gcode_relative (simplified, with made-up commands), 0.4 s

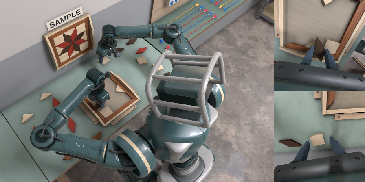R 579 -69 57, 17 4 -98, -18 98 1, 61. L 373 130 58, -1 0 -100, -100 -6 1, 33. Base. Camera -122 422 1051, 36 -40 -84, -67 -74 6

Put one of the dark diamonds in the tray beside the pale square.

T1 G91 G1 X18.1 Y-5.7 Z-15.5 A0.0 B-1.2 C1.0 S60.9
T2 G91 G1 X0.7 Y-23.5 Z-14.4 A0.3 B-0.1 C-2.8 S26.0
